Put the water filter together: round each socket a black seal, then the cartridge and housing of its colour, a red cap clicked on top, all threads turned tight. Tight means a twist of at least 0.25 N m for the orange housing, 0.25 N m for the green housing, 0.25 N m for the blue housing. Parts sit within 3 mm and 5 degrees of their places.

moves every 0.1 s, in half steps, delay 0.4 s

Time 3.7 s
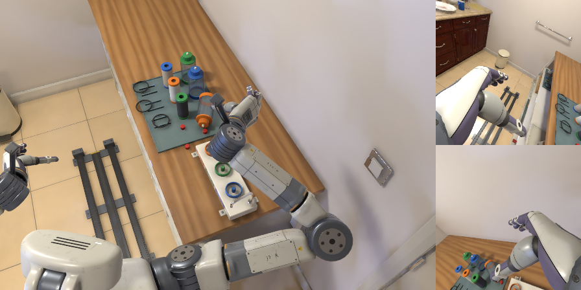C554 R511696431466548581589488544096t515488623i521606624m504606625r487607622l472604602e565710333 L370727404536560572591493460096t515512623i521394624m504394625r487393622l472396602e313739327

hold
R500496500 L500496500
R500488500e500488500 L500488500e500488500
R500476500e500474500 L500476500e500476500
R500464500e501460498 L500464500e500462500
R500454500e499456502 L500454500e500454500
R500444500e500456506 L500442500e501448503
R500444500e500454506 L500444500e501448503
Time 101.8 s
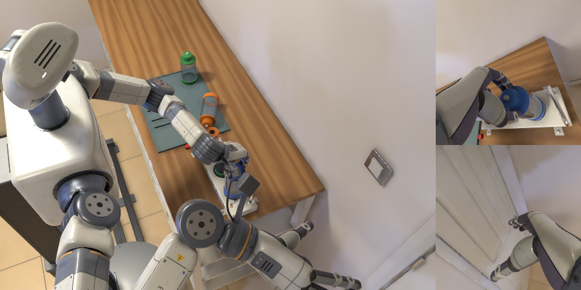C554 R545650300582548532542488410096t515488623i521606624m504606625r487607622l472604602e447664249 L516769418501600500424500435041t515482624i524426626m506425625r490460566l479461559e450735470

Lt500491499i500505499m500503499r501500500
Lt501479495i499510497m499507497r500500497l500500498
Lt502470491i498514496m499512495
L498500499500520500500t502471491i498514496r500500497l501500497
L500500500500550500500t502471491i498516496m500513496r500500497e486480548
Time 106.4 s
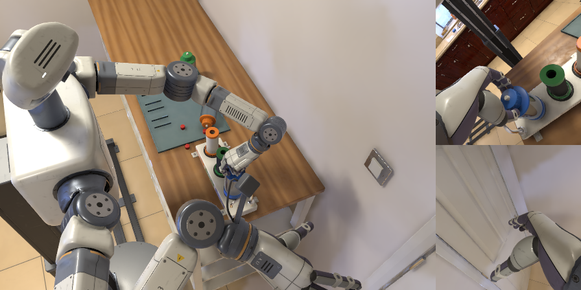C554 R545650300582548532542488410096t515488623i521606624m504606625r487607622l472604602e447664249 L516769418500600500597500526043t515483625i524425626m506424625r490457556l478459551e472705456

L498502499r500499503l500500502
L498504499500484500500r500500503
L500502500500456500500l501500502e488504536
L499502502500426500500
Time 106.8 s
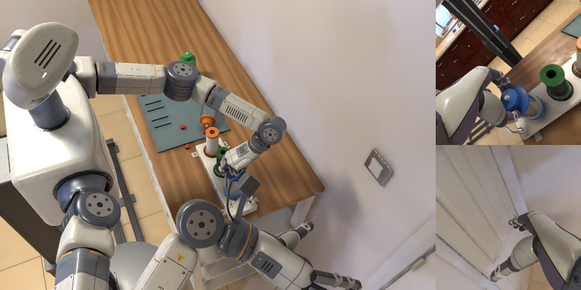C554 R545650300582548532542488410096t515488623i521606624m504606625r487607622l472604602e447664249 L516769418500600500597500526047t515484624i524422626m506422625r490459562l478461556e472705456

L501500504500404500500r500501501l500500502
L499500502498392499500r500501501e448522599
L499498502498388499500r500501501
L499500502498388499500r500500501
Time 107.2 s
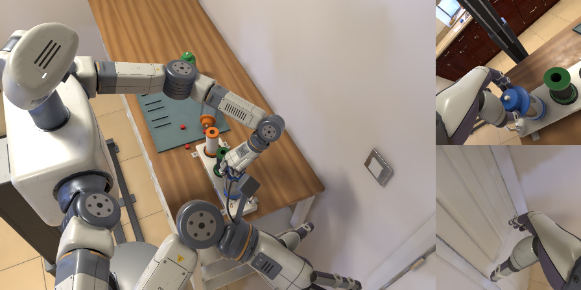C554 R545650300582548532542489410096t515488623i521606624m504606625r487607622l472604602e447664249 L516770418500600501583499556048t515485624i524422626m506421625r490459565l479461558e470706462

L500500500498386499500e432510591
L501500498498392499500
L498498499498398499500
L498500499499406497500
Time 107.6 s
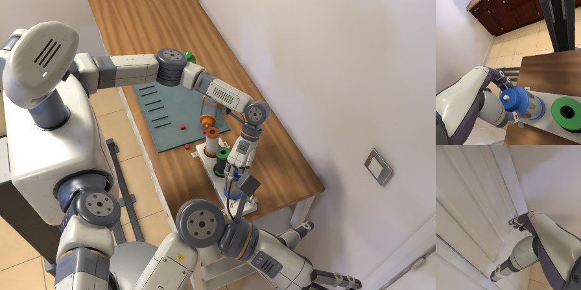C554 R545650300582548532542488410096t515488623i521606624m504606625r487607622l472604602e447663249 L516770418500600501531499595048t515485624i524422626m506421625r490460566l478461560e459710481

L498500499499410497500
L501500498500414500500e477504520
L501498498499414502500
L501500498500412500500
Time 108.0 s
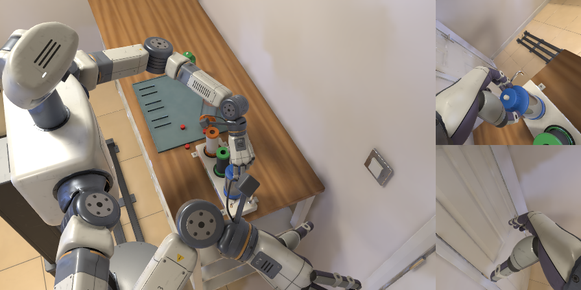C554 R545650300582548532542488410096t515488623i521606624m504606625r487607622l472604602e447664249 L516770418500600501456500590048t515485624i524422626m506421625r490460566l478461560e449709494

L503500499501406498500
L503500499501398498500
L502500501500390500500
L502500501500388500500e529552432
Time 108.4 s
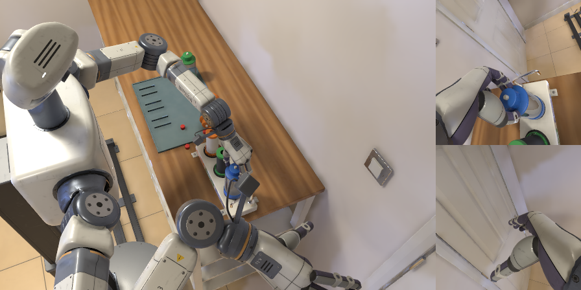C554 R545650300582548532542488410096t515488623i521606624m504606625r487607622l472604602e447664249 L516770418499600501418499557048t515485624i524422626m506421625r490460566l478461560e445712496

L502500501501390498500
L503500499503398499500
L498502499502416501500e533530425
L498500499501448503500
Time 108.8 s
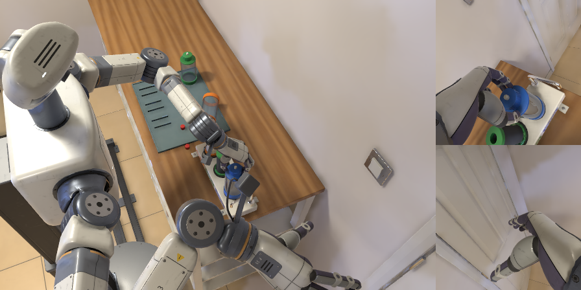C554 R545650300582548532542488410096t515488623i521606624m504606625r487607622l472604602e447663249 L516770418500600499400500491048t515485624i524422626m506421625r490460566l478461560e447722487

hold
hold
Lt500494500i500506500m500506500
Lt500497500i500502500m500501500
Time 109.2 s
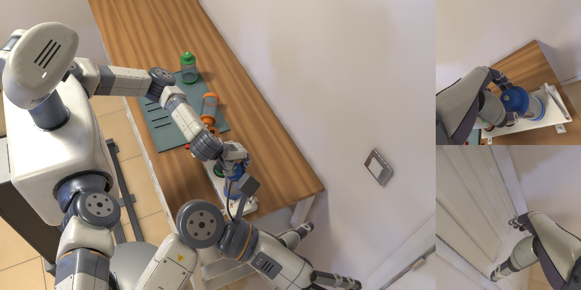C554 R545650300582548532542488410096t515488623i521606624m504606625r487607622l472604602e447663249 L516770418501600499421500439048t515485624i524422626m506421625r490460566l478461560e452729474

Lt501488498i499506499m500505499r500500498l501500499
Lt500495500i500506500m500505500r499500500l501500500
Lt500501500i500505500r500500501
Lt500499500i500501500m500501500r500500501
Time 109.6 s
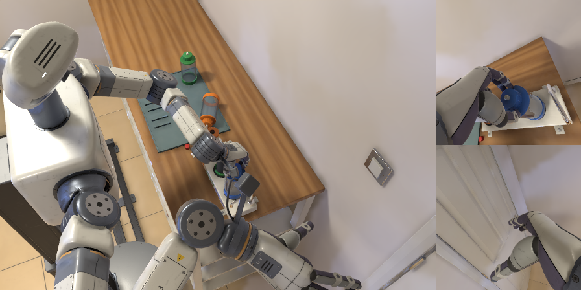C554 R545650300582548532542488410096t515488623i521606624m504606625r487607622l472604602e447664249 L516770418500600500422500437041t515481625i524426626m506425625r490460566l478461560e453729473

Lt501486497i499505498m500504498r500500498l500500499
Lt502475493i499510497m500509496r500500497l500500497
L500500500500504500500t503471492i499513497m500511496r500500497l501500497
L502500501500528500500t503473492r500500497l501499497
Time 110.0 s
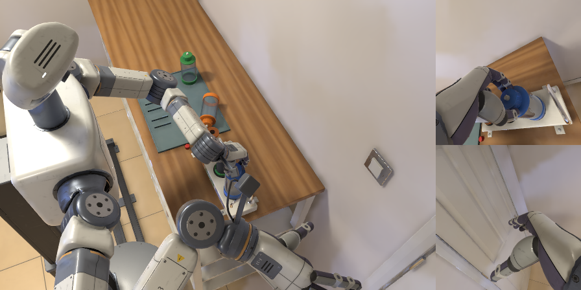C554 R545650300582548532542488410096t515488623i521606624m504606625r487607622l472604602e447664249 L516770418500600500422500438038t515480624i524428626m506428626r490460566l479461560e453729473

L502500501500560500500t503473492i498515497m500513496r500500497
L502500501500588500500r500500497l500500498e471464575
L502500501500604500500t503472491r500500497l500500498
L500500500500612500500
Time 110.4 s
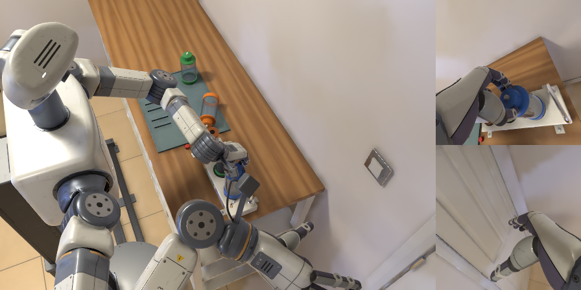C554 R545650300582548532542488410096t515488623i521606624m504606625r487607622l472604602e447664249 L516770418500600500418500443034t515477624i524428625m506428625r490460562l479461556e452728475

L500500500498612499500m499511496r500499497l500499498e474442567
L501500498498606499500e489432551
L498500499498596499500e506428533
L500500500500588500500m500512496r500499499l500499499
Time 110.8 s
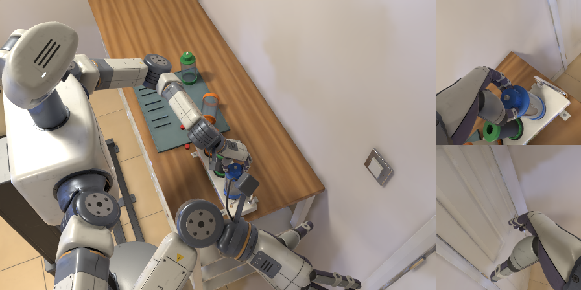C554 R545650300582548532542488410096t515488623i521606624m504606625r487607622l472604602e447664249 L516770418500600501401499514034t515477624i524428625m506429625r490460559l479460553e446721489

L500500500500584500500
L500500500499582502500
L501500498497584501500r499499499l500499499
L501500498498588499500
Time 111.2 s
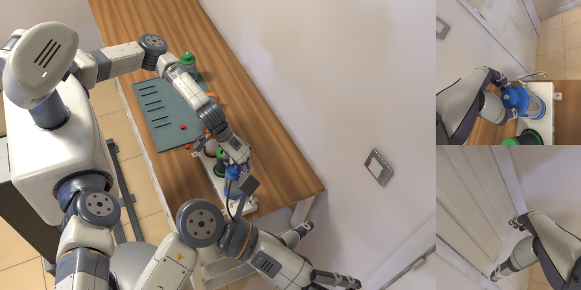C554 R545650300582548532542488410096t515488623i521606624m504606625r487607622l472604602e447664249 L516770418500600501424500566034t515477624i524428625m505428625r490459557l478459552e446707497

L499500497500594500500
L499500497500604500500
L499500497500610500500
L498498499500614500500e565492410
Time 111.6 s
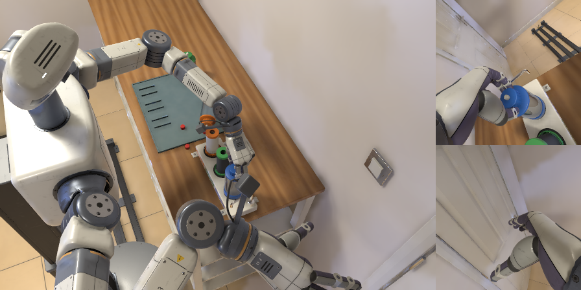C554 R545650300582548532542488410096t515488623i521606624m504606625r487607622l472604602e447664249 L516770418500600500471500596034t516477624i524428625m505429625r490458556l478458551e451706493

L498498499500614500500
L498498499502614501500
L498498499502612501500t501473491r500499500e549476396
L498498499503602499500
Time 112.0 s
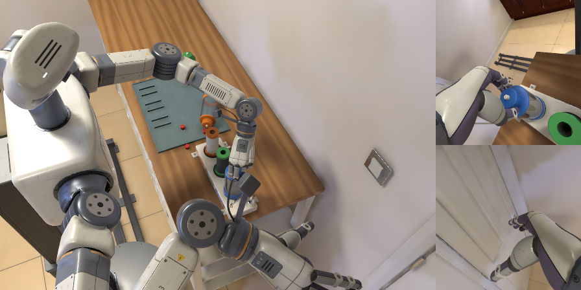C554 R545650300582548532542488410096t515488623i521606624m504606625r487607622l472604602e447664249 L516770418500600500550500587034t515477624i524428625m505429625r490458556l478458551e461708479

L498498499501582498500
L497498501502550501500
L497498501502522501500
hold
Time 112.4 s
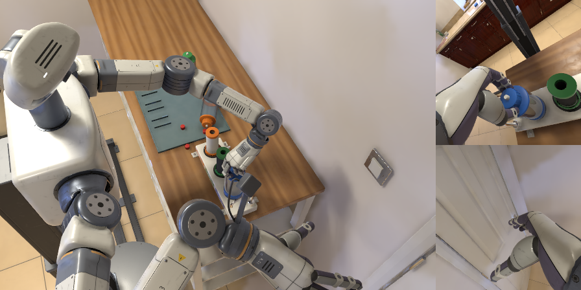C554 R545650300582548532542489410096t515488623i521606624m504606625r487607622l472604602e447664249 L517770418500600499592500540034t515477624i524428625m505429625r490457556l478458551e471704460

hold
Lt501473492i499513497m501510497
Lt500487498i499506499m500505499
Lt501500500i500499500m499500500
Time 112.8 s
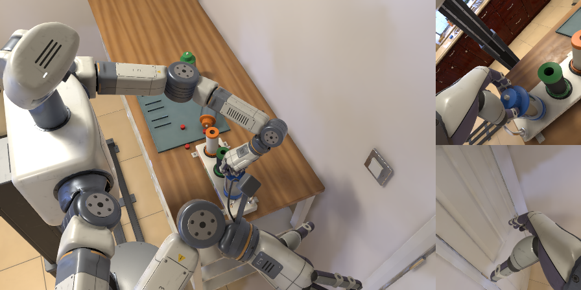C554 R545650300582548532542488410096t515488623i521606624m504606625r487607622l472604602e447664249 L516770418499600499598501519034t515478624i524429625m505429625r490457556l478458551e473704454

Lt500502500i500497500m499498500
Lt500503500i500495500m500496500
Lt500504500i500495500m501495500r500501502l500501502
Li500497500m501497500r500503504
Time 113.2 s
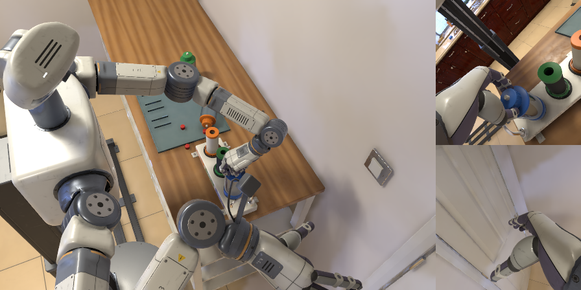C554 R545650300582548532542488410096t515488623i521606624m504606625r487607622l472604602e447664249 L516770418499600500598501519037t515480624i524428626m505428625r490457556l478458551e473704454

Lt500501500i500499500r500502506l501502505
Lm500499500r500501504l501503504
Lt500501500i500499500m500498500l501501505
L500502500r500500502l501500504
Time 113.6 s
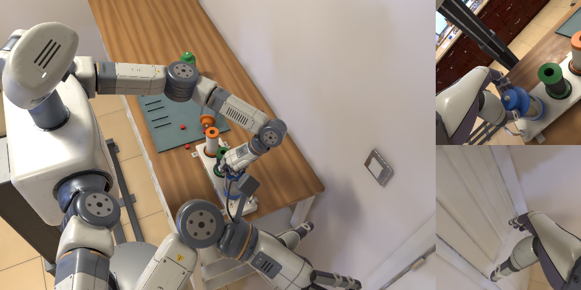C554 R545650300582548532542488410096t515488623i521606624m504606625r487607622l472604602e447664249 L516770418500600500598500519045t515484624i524423626m506424625r490459558l478459552e473704455

L500502500500480500500r500500502l500500502
L500502500500450500500r500500502l500500501e487506540
L499502502500418500500r500500502l500500501
L499500502501398498500r500500502
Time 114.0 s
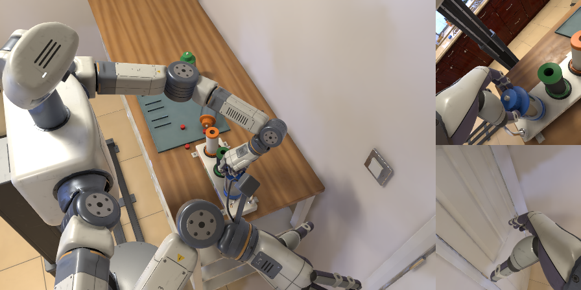C554 R545650300582548532542488410096t515488623i521606624m504606625r487607622l472604602e447664249 L516770418500600500598500519047t515484624i524422626m506422625r490460563l479461558e473704455

L499500502498386499500e448518607
L499498502498384499500
L499500502498380499500
L498500499498380499500e430506597
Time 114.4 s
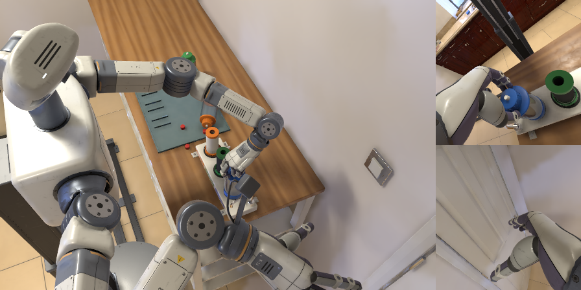C554 R545650300582548532542489410096t515488623i521606624m504606625r487607622l472604602e447664249 L516770418500600501579499562048t515485624i524422626m506422625r490460565l478461560e469706466

L499498497498388499500
L499498497498400499500
L501500498499408497500
L500500500499416497500
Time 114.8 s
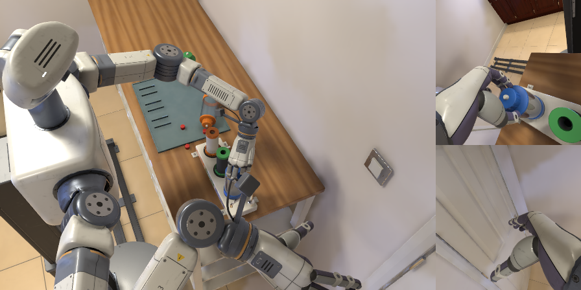C554 R545650300582548532542488410096t515488623i521606624m504606625r487607622l472604602e447663249 L516770418500600501511499599048t515485624i524422626m506422625r490460566l478461560e456708486

L499500497498418499500e471522518
L497500497497418501500e462572500
L499502497500408500500e457612477
L501500503500394500500
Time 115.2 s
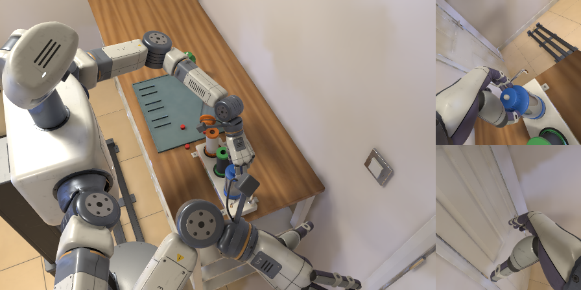C554 R545650300582548532542488410096t515488623i521606624m504606625r487607622l472604602e447663249 L516770418500600501449499586048t515485624i524422626m506422625r490460566l478461560e449705496

L504500501501386498500
L504498501503384499500
L503500499502392501500
L501500498502408501500
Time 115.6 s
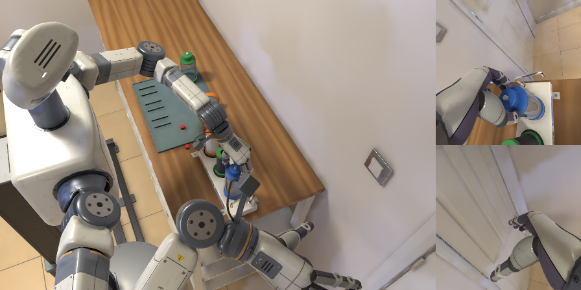C554 R545650300582548532542488410096t515488623i521606624m504606625r487607622l472604602e447664249 L516770418500600499405500533048t515485624i524422626m506422625r490460566l478461560e442722493

L500502500502442501500
L497502501502474501500
hold
L499500502t500495500i500505500m500505500
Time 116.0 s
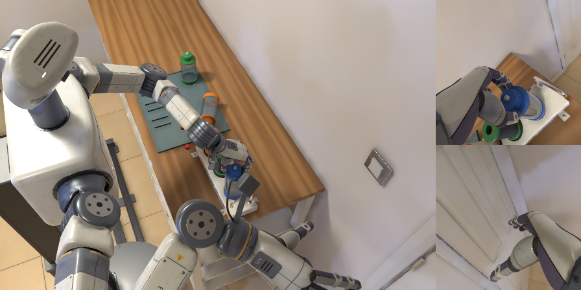C554 R545650300582548532542488410096t515488623i521606624m504606625r487607622l472604602e447663249 L516770418501600499406500467048t515485624i524422626m506422625r490460566l478461560e445732480

Lt500496500i500503500m500504500
Lt501482497i499509499m500508498r500500499l501500498
L501500498t500495500i500506500m500505500r500500501l501500500
Lt500502500i500501500
